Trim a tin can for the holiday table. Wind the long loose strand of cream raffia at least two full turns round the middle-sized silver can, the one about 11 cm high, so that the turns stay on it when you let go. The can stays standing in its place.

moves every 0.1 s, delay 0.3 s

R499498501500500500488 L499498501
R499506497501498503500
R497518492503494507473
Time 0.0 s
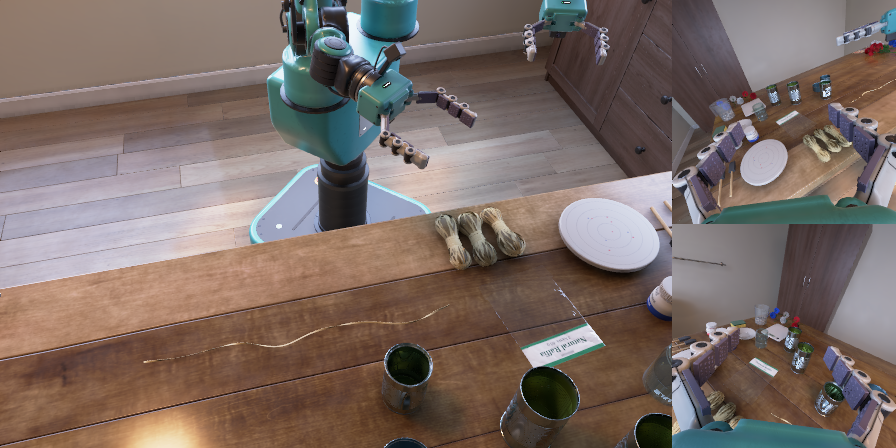C548 R544646417574513434433503426116e487573534 L611655490485517403401503515116e559577591

R497531485504490512500 L500499501
R496540481506488515486
R496545481507486517500
R496548483507486517481
R497549485507486518500
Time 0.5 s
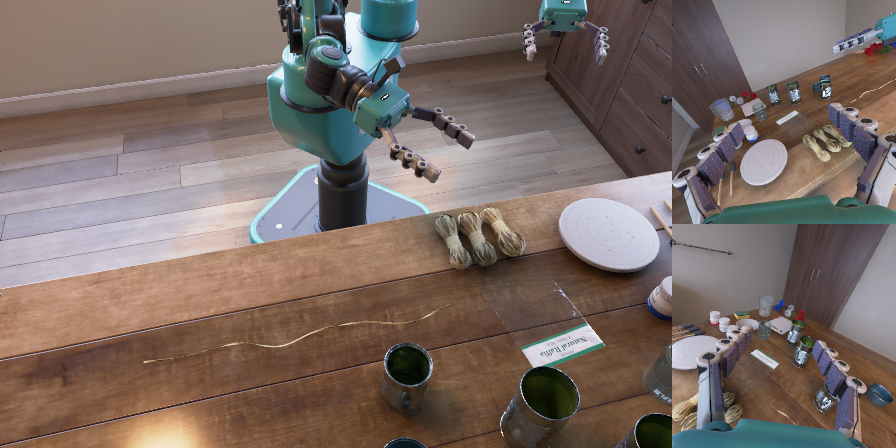C548 R544653414577522439438499422086e488573528 L611655490485517403401503515116e558577592

R498549486507486518481
R499549487507486518500
R500550489507485518482
R501550491507485518500
R502550492507485519494
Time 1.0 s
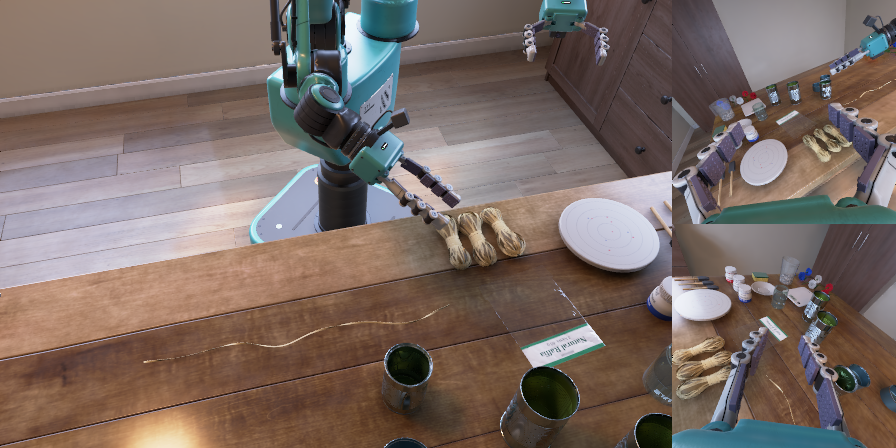C548 R543674406579546459456494410044e489576506 L611655490485518403401503515116e558577592

R502550494507486519500
R503550495507486518500
R503550497507486518500
R504550498507486518500
R504548499506488515500
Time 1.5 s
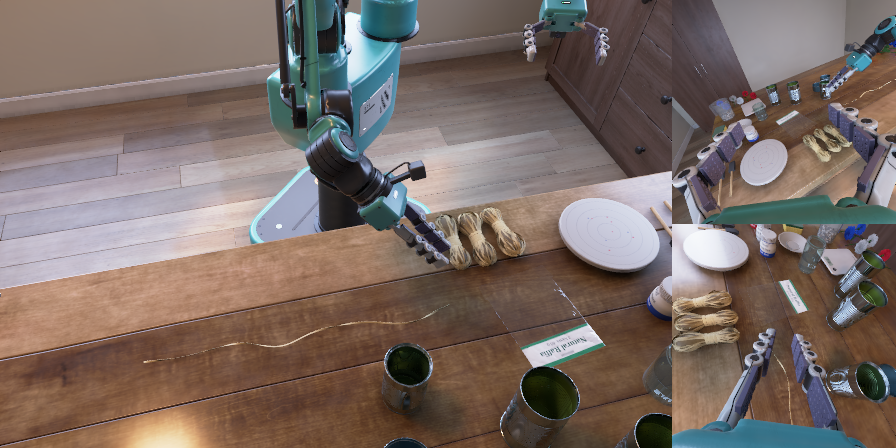C548 R544697402570569480478494403026e491584488 L611655490485518403401503515116e558577592

R505544500504492511500
R504532500
R502517501
R500505501500499501500
hold
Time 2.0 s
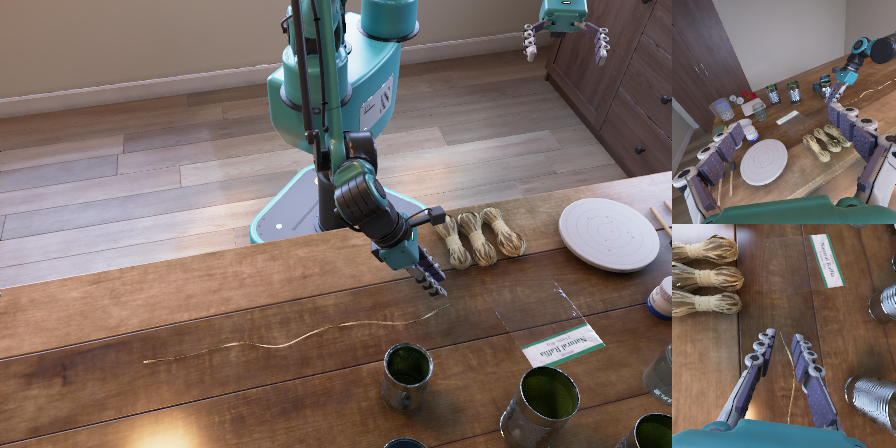C548 R546718401556583497496500400026e497595473 L611655489485518403401503515116e558577592

hold
hold
hold
hold
R499496502
R499495502
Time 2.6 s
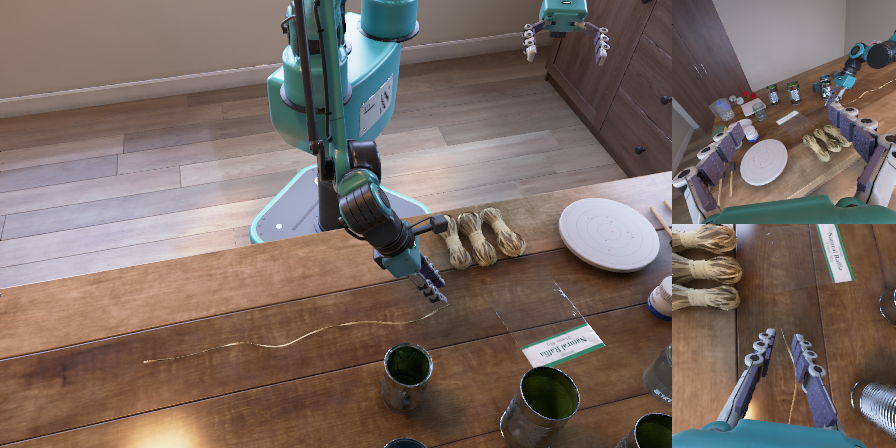C548 R546721401555584498497500400026e498598470 L611655490485517403401503515116e558577592

hold
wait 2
R507509499500500500497
R512519498
R513525497
R509524498
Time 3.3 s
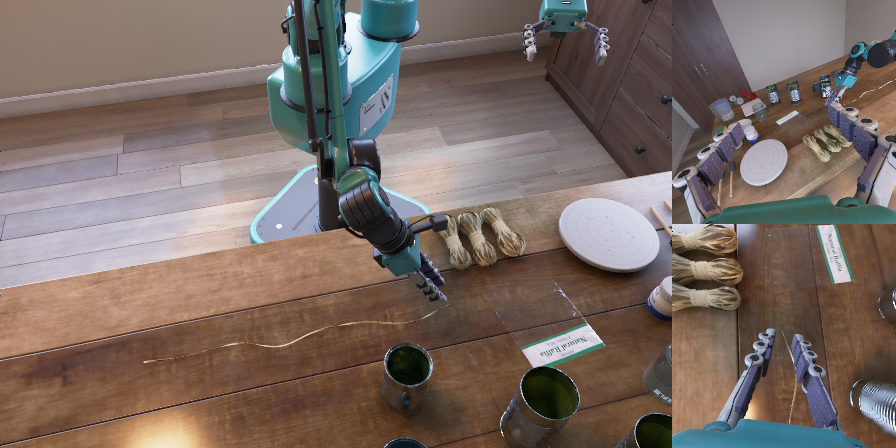C548 R546720401555584498497500400026e498597471 L611655490485517403401503515116e558577592

R504518500
R502512501
R501506501
hold
R500502501
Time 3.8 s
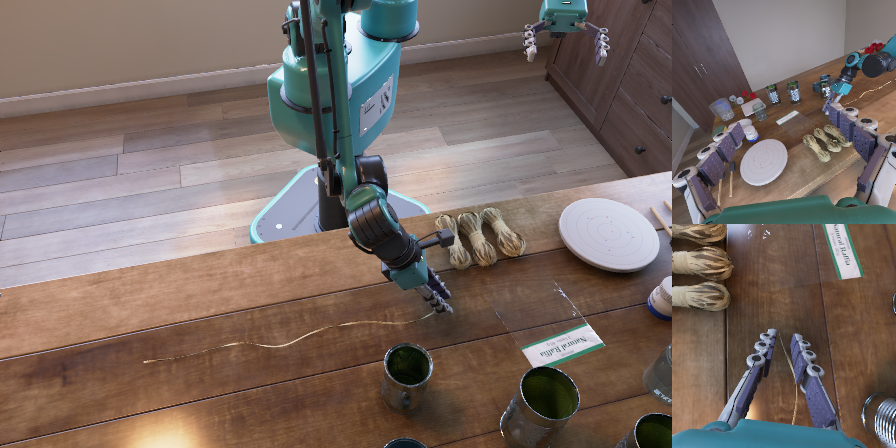C548 R550729400555584498497500400023e501604465 L611655489485518403401503515116e558577592

hold
hold
R500502501500500500490
R500502501500500500490
R500502501500500500490
R501501501500500501487
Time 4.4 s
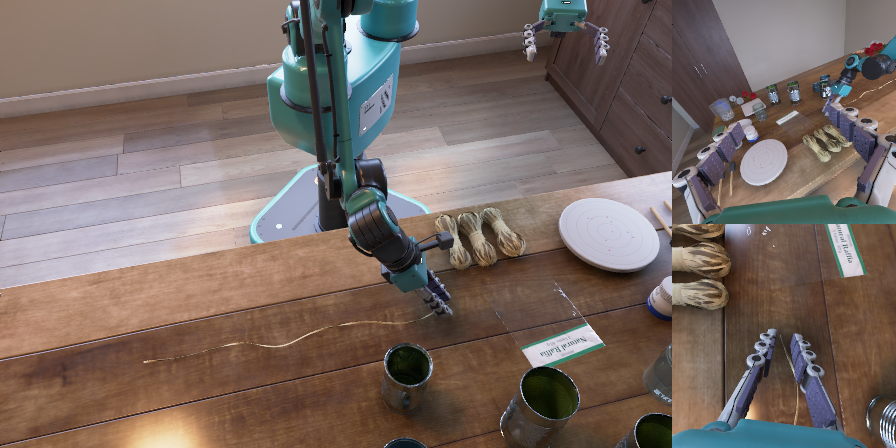C548 R550730400555583498497500400023e501605464 L611655490485517403401503515116e559577591

hold
hold
R500498500500501500500
R500487495500506499500
R500474488500512499500
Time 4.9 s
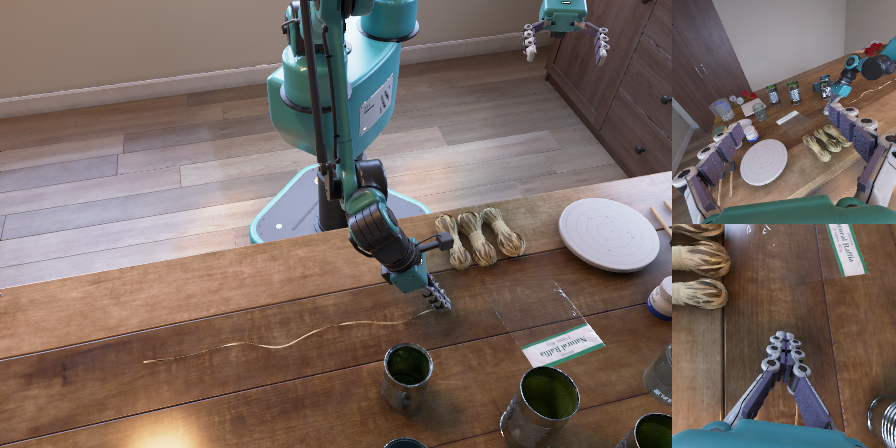C548 R550731400555584498497500400000e502605464 L611655490485517403401503515116e559577592

R500465479500518499500
R500463471499522499500
R501467464499523499500
R501472459499524499500
R500477456499524499500
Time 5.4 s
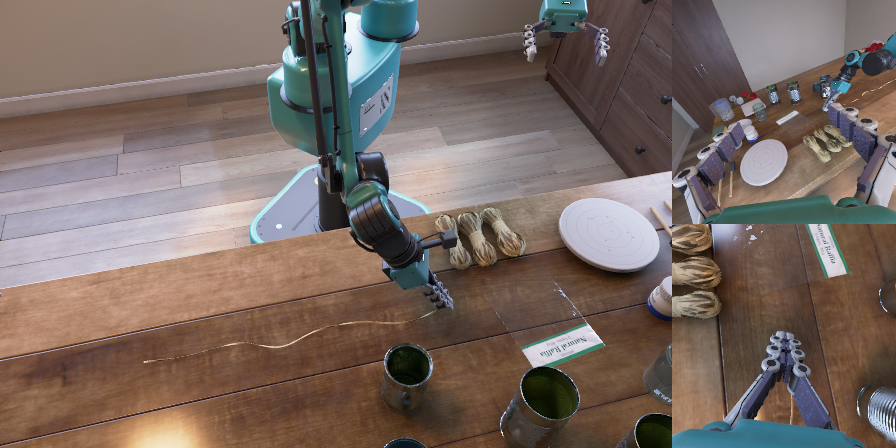C548 R551725396555583493486501401000e501601468 L611655489485517403401503515116e558577592

R499481454499524499500
R499485453499524499500
R499487452499524499500
R498490452498524500500
R496492453498523500500
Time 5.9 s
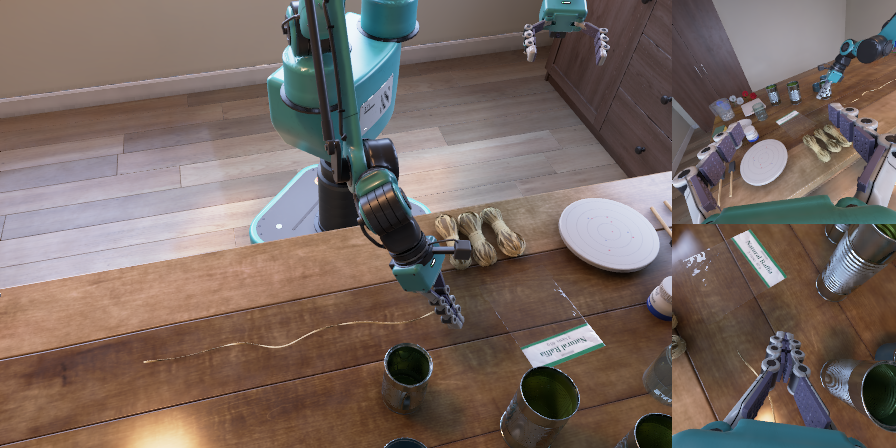C548 R551714379550583475454501411000e501598471 L611655489485517403401503515116e558577592

R495494458498521500500
R495496465498518499500
R497497478499512499500
R498498489499506500500
hold
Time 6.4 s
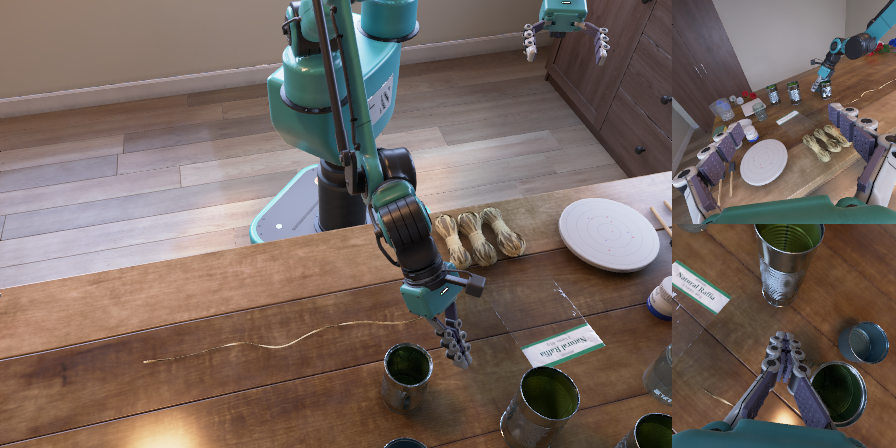C548 R550711359539583459427500432000e504602468 L611655490485517403401503515116e558577592

hold
hold
R503497509500494500510
R505496517500488499508
R507495526500483499500
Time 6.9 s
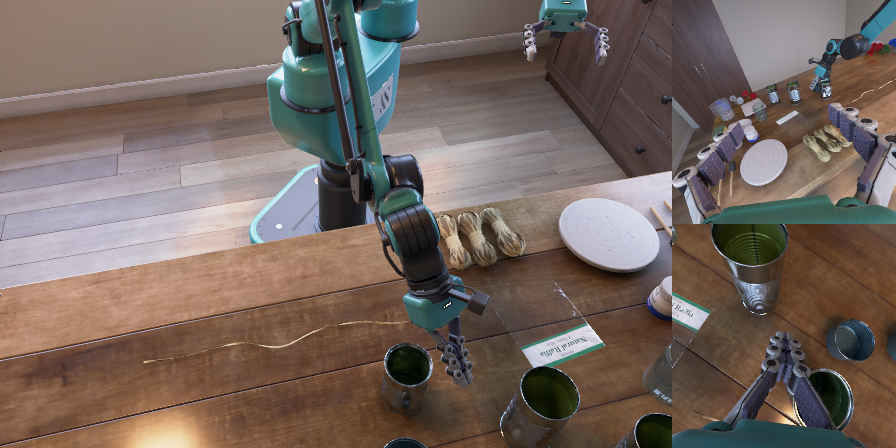C548 R549711353535582454420500440000e505604466 L611655490485517403401503515116e558577592

R507495530499480499500
R506495533499478499503
R504496533500477499505
R503497533500477499500
R502499533500477499503
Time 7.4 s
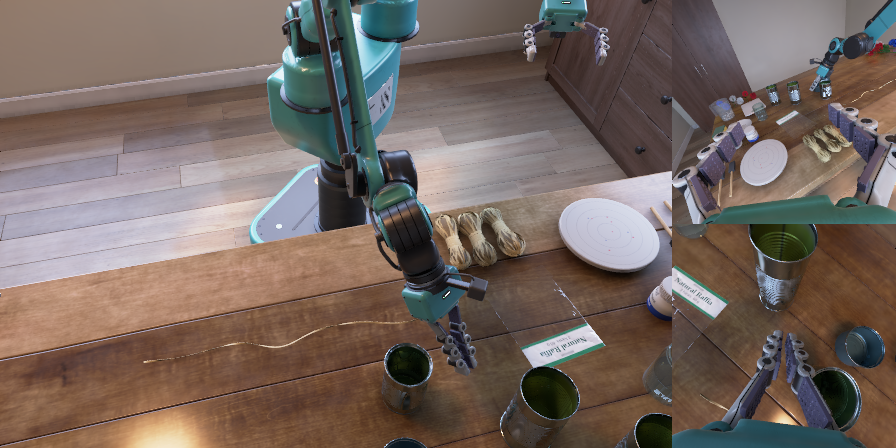C548 R551710360542582460431500427006e503602468 L611655490485517403401503515116e558577592

R502500533500477499500
R500501533500478500503
R499503533500478500500
R498505533500478500503
R498507532501477499500
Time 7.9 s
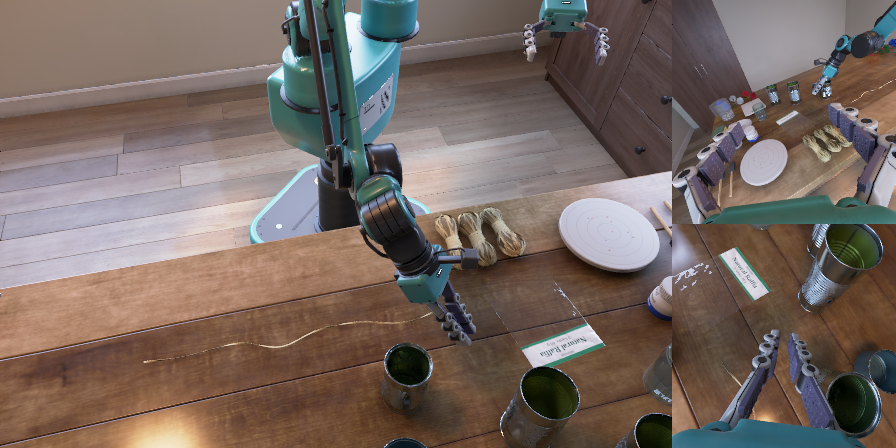C548 R553710373554581476459500409014e501599470 L611655490485517403401503515116e558577592

R498510531501477499500
R498512529501477499500
R497515527500477499500
R497518525500477499500
R496521522500478500503
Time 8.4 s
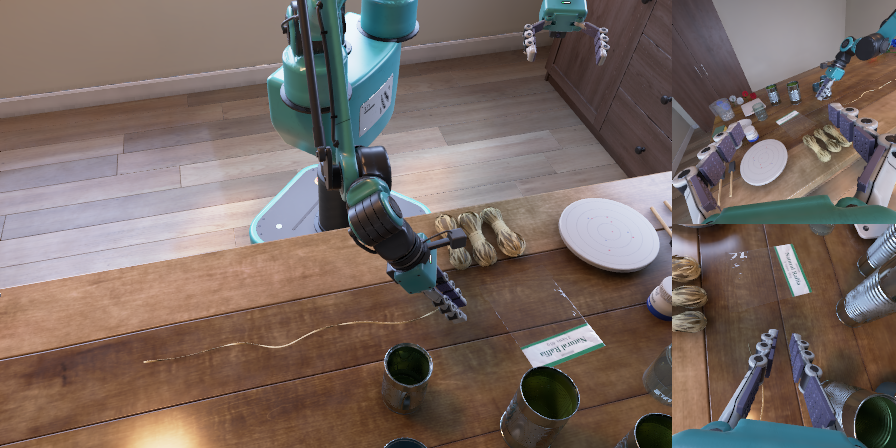C548 R552713387559580494490500400020e499600469 L611655490485517403401503515116e558577592

R497524518500480500500
R497525514500483500500
R498523510500489500500
R499520506
R499516504
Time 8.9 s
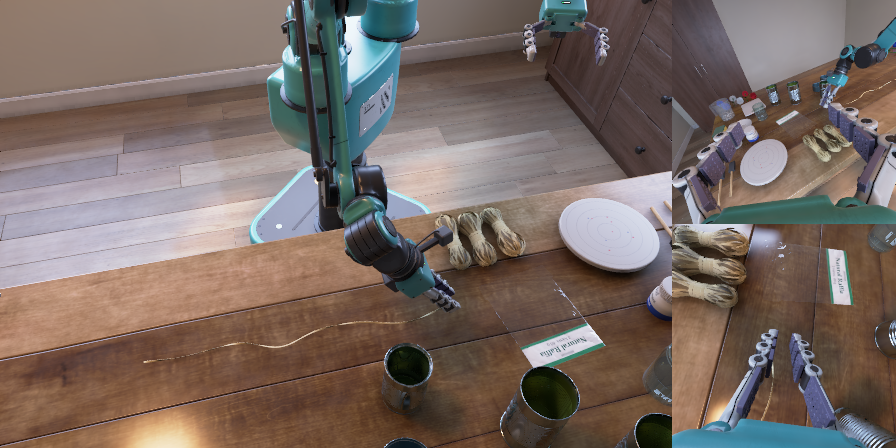C548 R551721396559580513522500403020e499606463 L611655490485517403401503515116e558577592

R499512503
R499506502
R500502501
hold
R500502501500500501497
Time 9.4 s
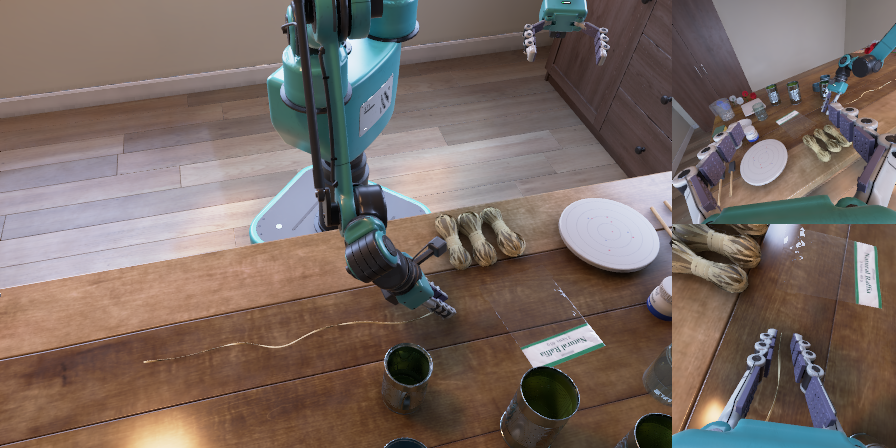C548 R550730399557580519532500405023e500612459 L611655490485517403401503515116e558577592

R500502501500500501496
R500502501500500501490
R500502501500500500505
R500501501500500500509
hold
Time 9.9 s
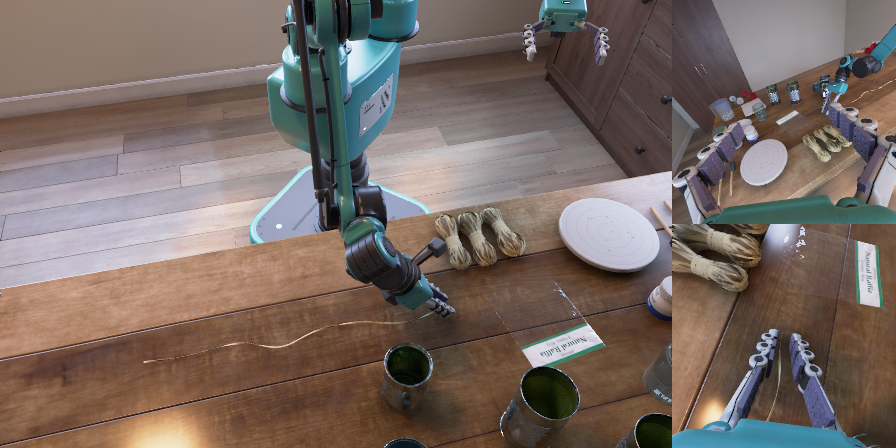C548 R550731399557580519532500405019e500613459 L611655490485517403401503515116e559577592

hold
hold
hold
R500502501500500501490
R500502501500500501490
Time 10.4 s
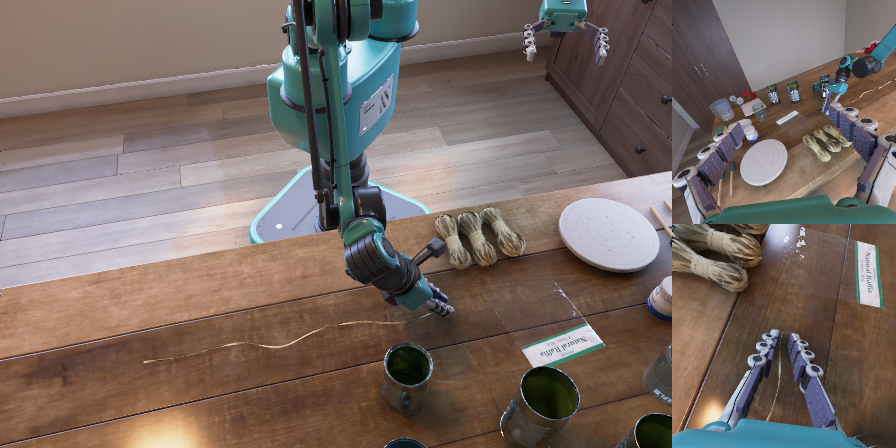C548 R550731399558579519532500405021e500613458 L611655490485517403401503515116e559577592

R500501501500500501494
R500501501500500500494
R500501501500500500494
R500500502500500500495
hold
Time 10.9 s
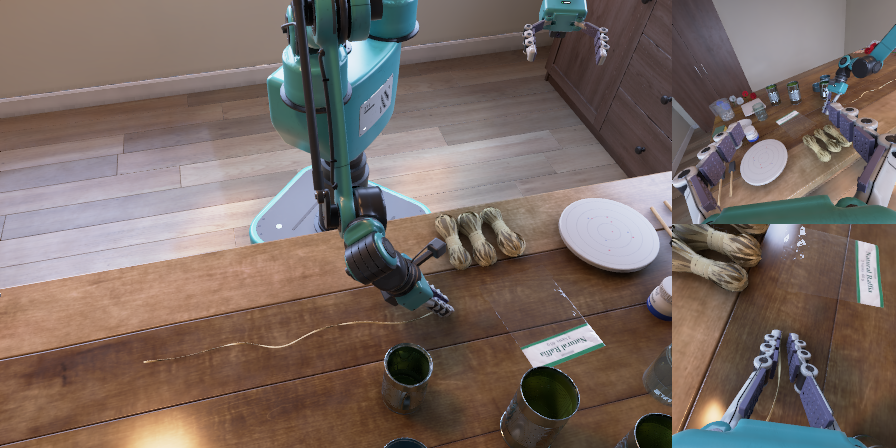C548 R550731399557580519532500405012e500613458 L611655490485517403401503515116e559577592

R500500502
hold
hold
R500491498500506501500
R500481494500512501500
R500473488500518501500
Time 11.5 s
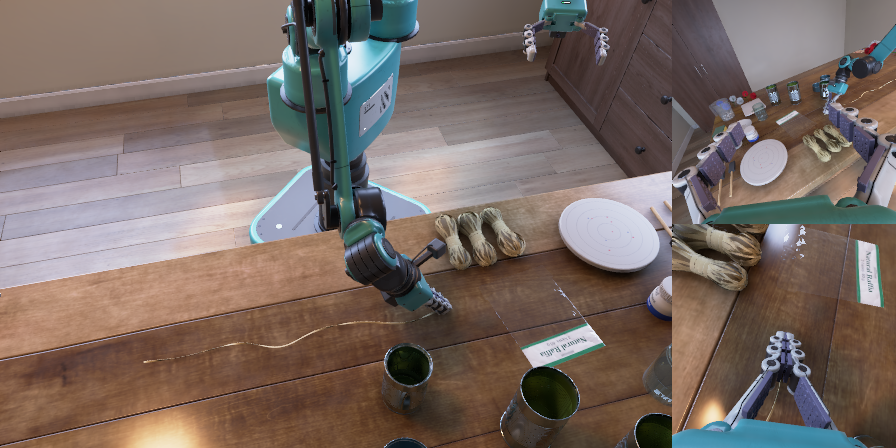C548 R550731399557580519532500405000e500613458 L611655490485517403401503515116e558577592

R500471484499520501500
R500473480499522500500
R500476476499522500500
R500479474500523500500
R500481472500523500500
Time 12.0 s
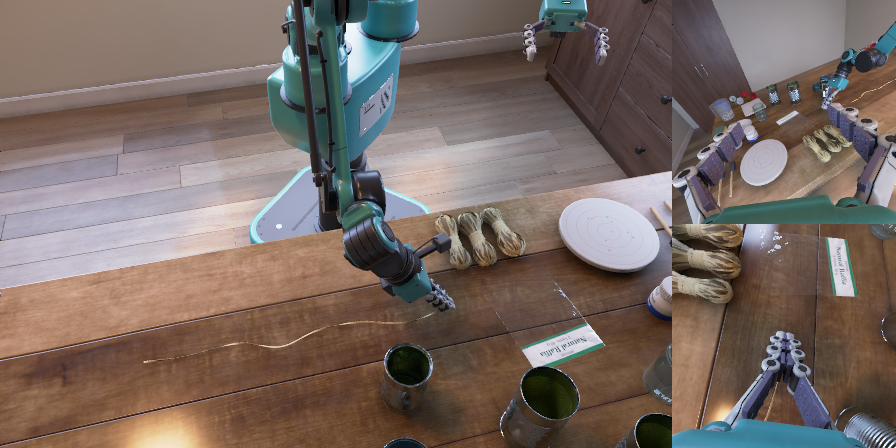C548 R550723394559581508513500401000e499607462 L611655490485517403401503515116e558577592

R501483471500523500500
R500485471499523501500
R500487470499523501500
R500488469499523501500
R500490468500522500500
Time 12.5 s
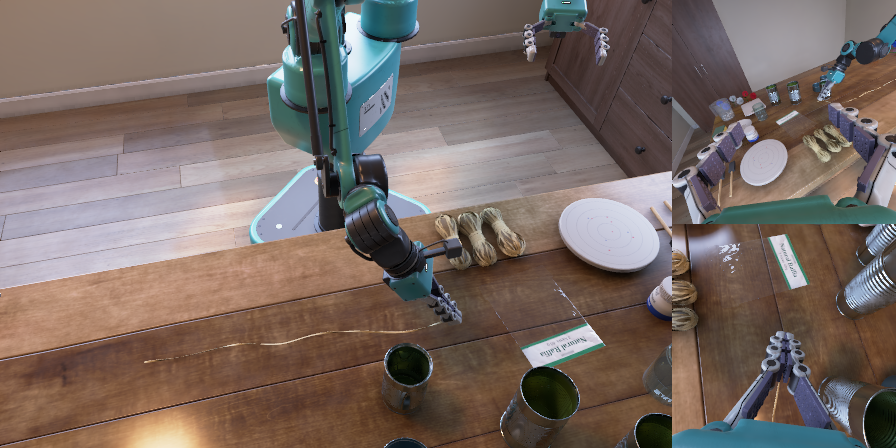C548 R551716382558581488480501402000e499602467 L611655490485517403401503515116e558577592

R499491468500522500500
R498492468500523500500
R498493468499523500500
R497494469499523501500
R497495469499522501500
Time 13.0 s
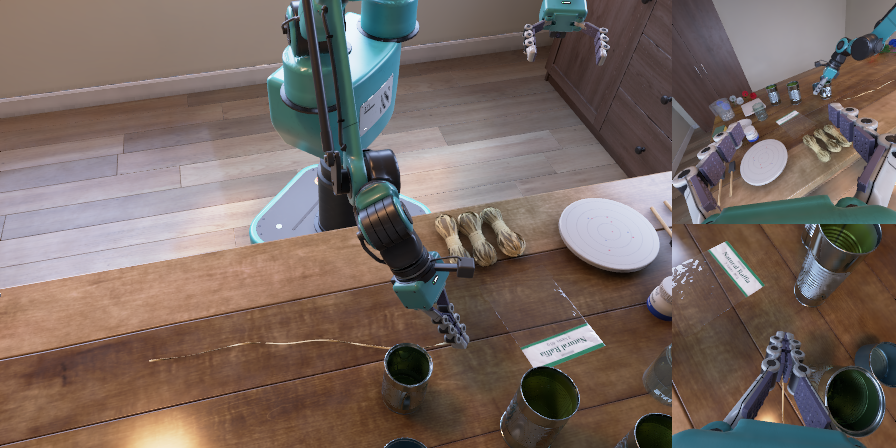C548 R551712369550582471449501414000e501601468 L611655489485517403401503515116e558577592

R497496472500520501500
R497497477500517500500
R498497486
R499498494
hold
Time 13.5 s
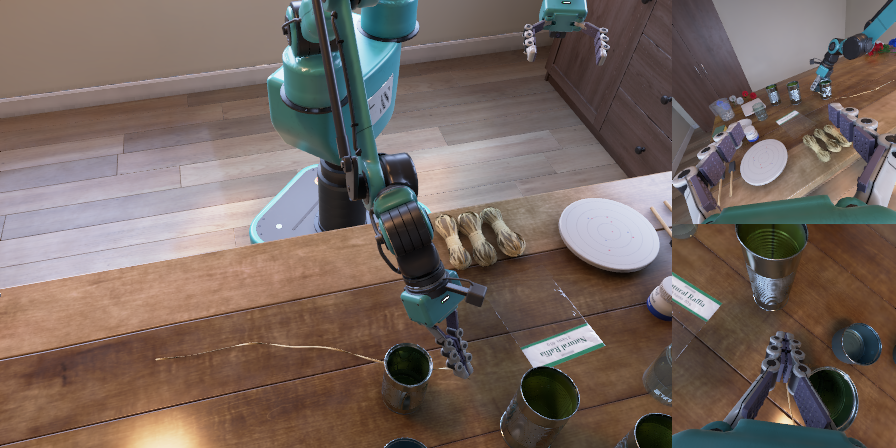C548 R550711355538582457425500434000e504603467 L611655490485517403401503515116e558577592

hold
hold
R493498485
R485498469
R472498458
R461498458500501500500
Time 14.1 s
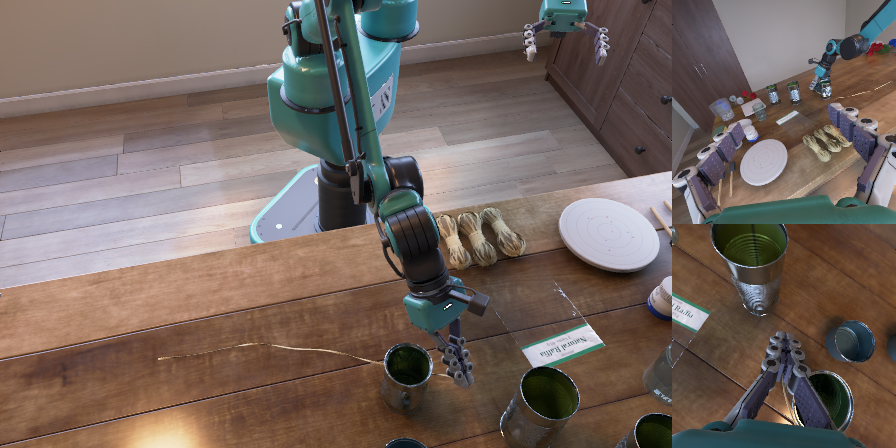C548 R550711352535582455421500439000e505604466 L611655490485517403401503515116e558577592

R451497468
R445497479
R441497494
R441498507
R444498523
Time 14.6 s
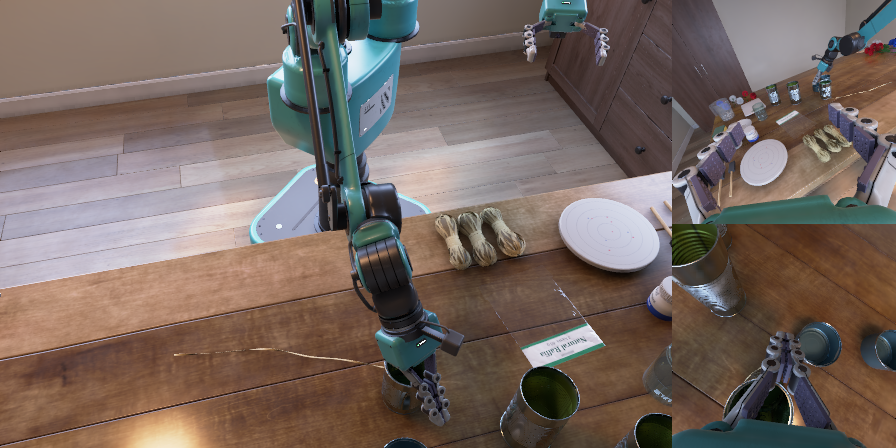C548 R536711336535582455420500440000e500612459 L611655489485517403401503515116e558577592

R451498535
R461497546
R473497553
R487498558
R501498561
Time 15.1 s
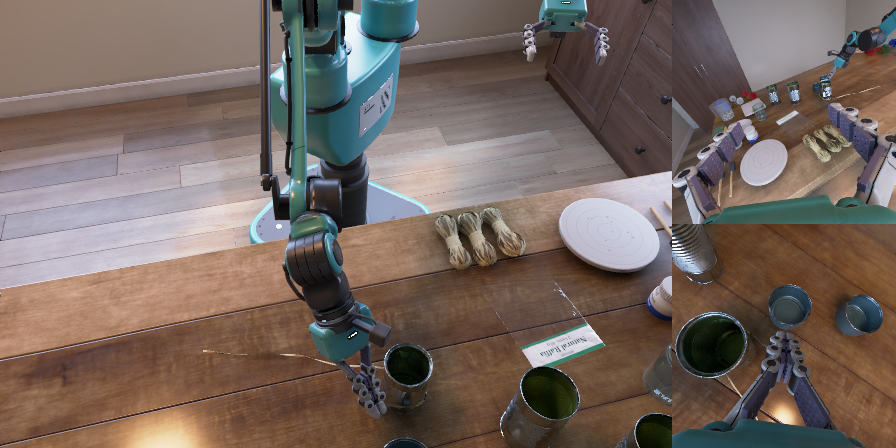C548 R513711342535582454420500440000e489608460 L611655490485517403401503515116e558577592

R515498559
R528498554
R541498544
R550499534
R557499520
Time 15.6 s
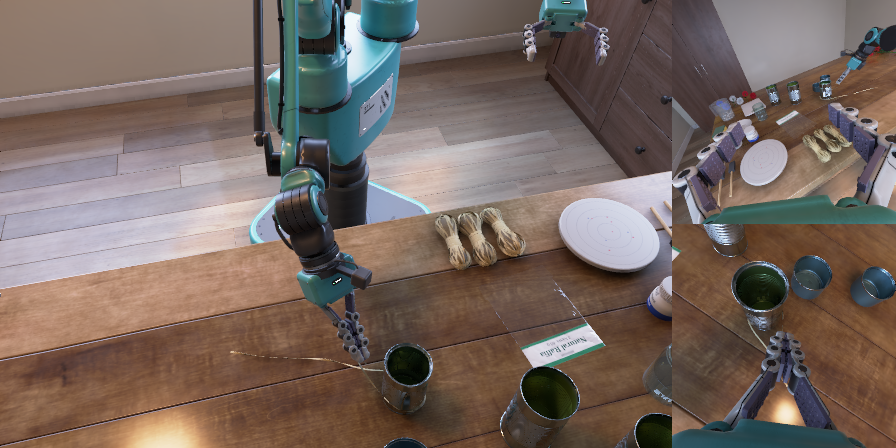C548 R510711366535582454420500440000e487596472 L611655490485517403401503515116e559577592

R556499509
R541498503
R522497501
hold
hold
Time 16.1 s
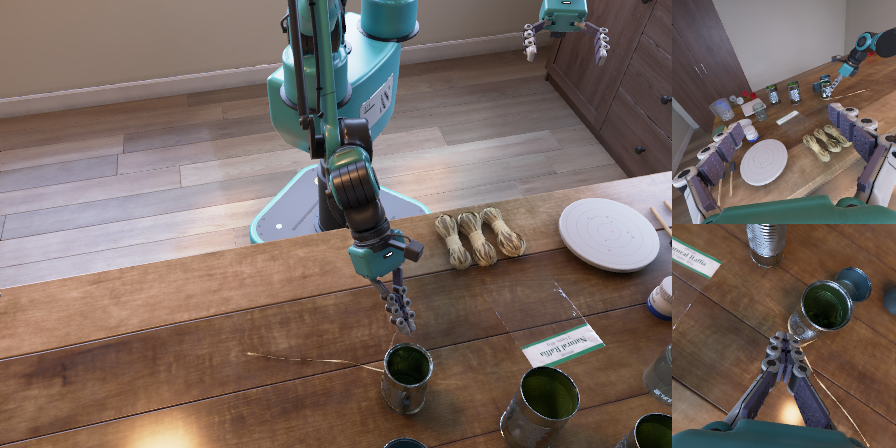C548 R531711376534582454420500440000e496591478 L611655490485517403401503515116e559577592

R500498501
hold
hold
R516498491
R533498479
R542498465
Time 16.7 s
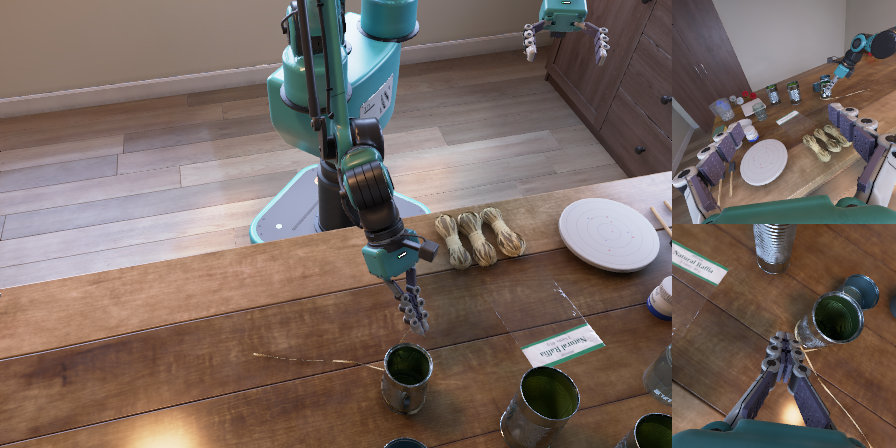C548 R535711376534582454420500440000e498592478 L611655490485517403401503515116e558577592

R537498455
R524498448
R511497444
R496497443499498499500
R482497445499496499500
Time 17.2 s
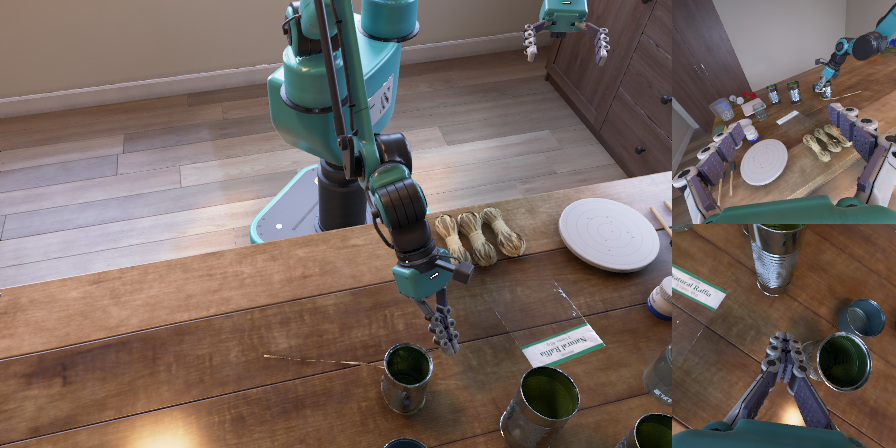C548 R547711364534582455420500440000e503597473 L611655489485517403401503515116e558577592

R469497451499493500500
R459497460499490500500
R452497471499487500500
R449497482499484499500
R447497493499482499500
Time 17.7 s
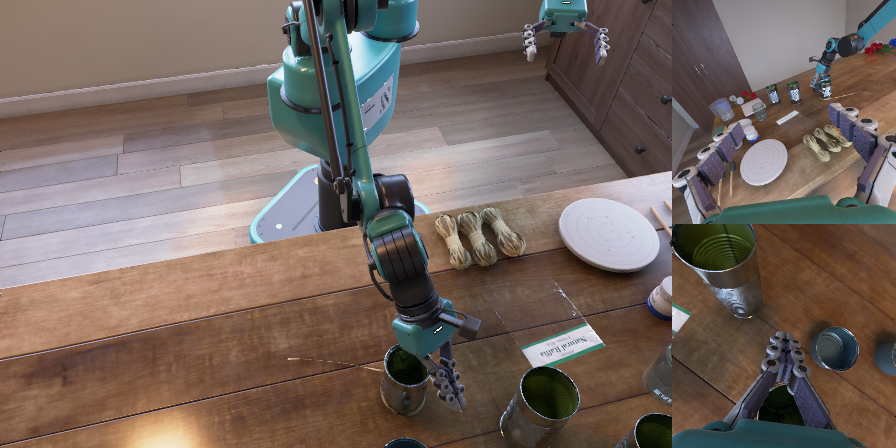C548 R544711341537583457424500435000e502610461 L611655489485517403401503515116e558577592

R448498504499481499500
R451498515499481500500
R455499524499481500500
R464504530500481500500
R472512533500482500500
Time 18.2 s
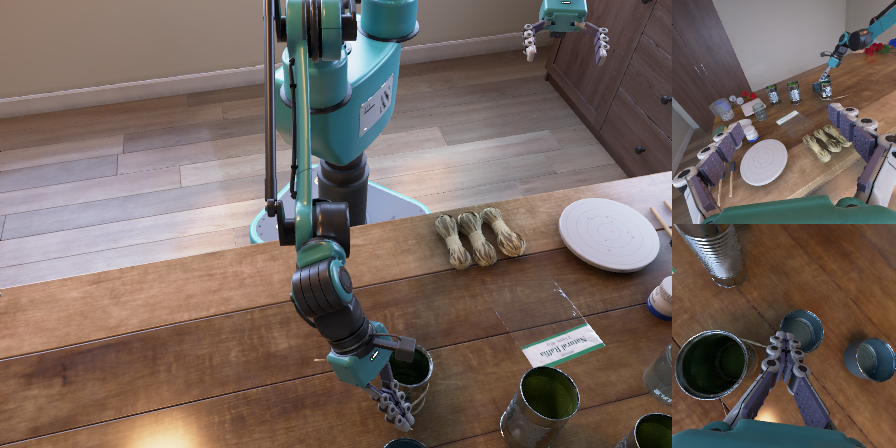C548 R522711335547582467441500419000e491618454 L611655489485517403401503515116e558577592

R483521532501482500500
R491527530501483500500
R499530525501484500500
R503530522500486501500
R505527520500486501500
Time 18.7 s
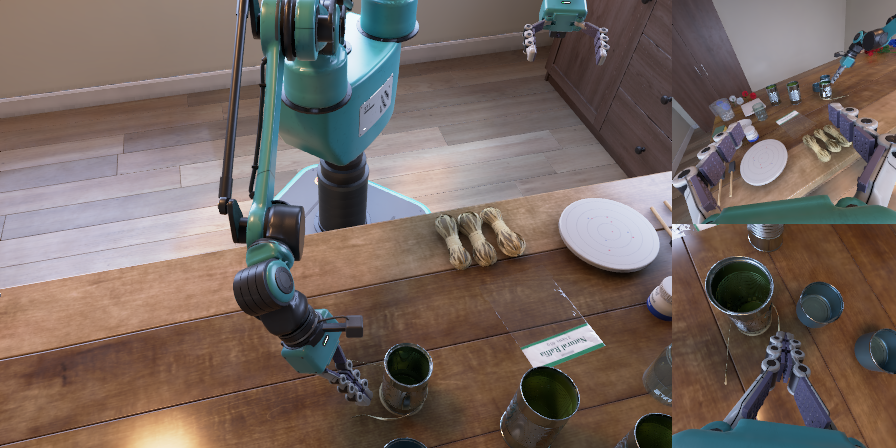C548 R509716347554582480465500406000e482618454 L611655490485517403401503515116e559577592

R506522520500487501500
R506515519501488500500
R507508518501490500500
R507503516500492500500
R507500515500494500500
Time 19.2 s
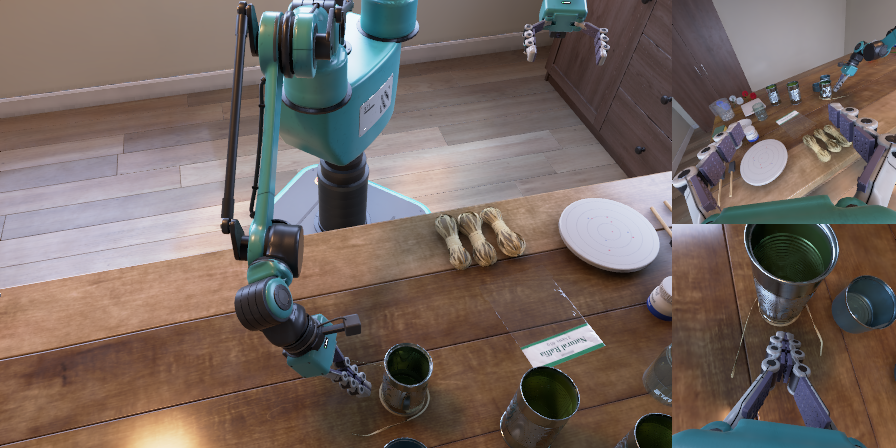C548 R510728356557582491485499401000e481624451 L611655489485517403401503515116e559577592

R507499514500495500500
R507499513500496500500
R505498509
hold
hold
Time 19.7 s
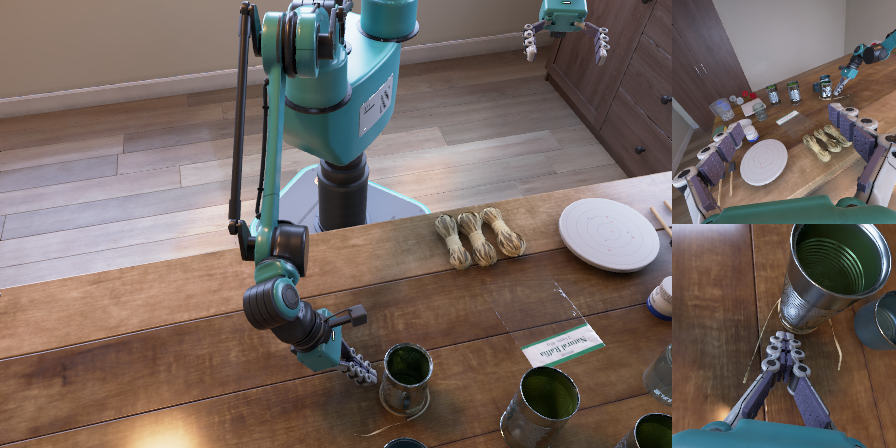C548 R513730362557582497495500400000e482624451 L611655490485517403401503515116e559577592

hold
R496489495500501500522
R493481488500503500500
R491478477500505500500
R491482468500507500500
R492490462500508500500
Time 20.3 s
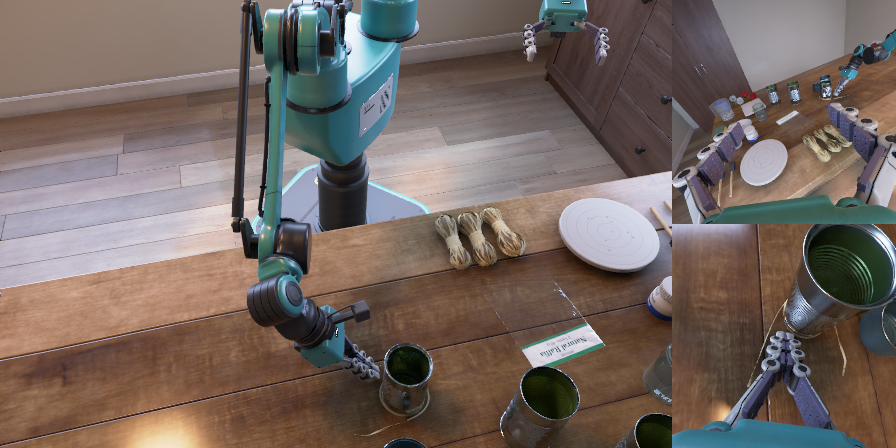C548 R514730363557582498497500400000e482623452 L611655489485517403401503515116e559577592

R494496460500508500500
R495502461499507500500
R496507463499507500500
R497512472
R498515480
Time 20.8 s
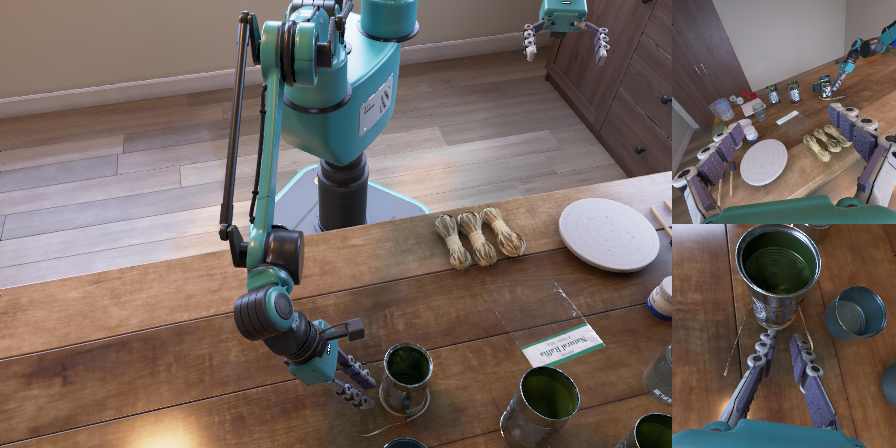C548 R511724350557582494488501401022e481628450 L611655489485517403401503515116e559577592

R499515489
R499512495
hold
R499502501
hold
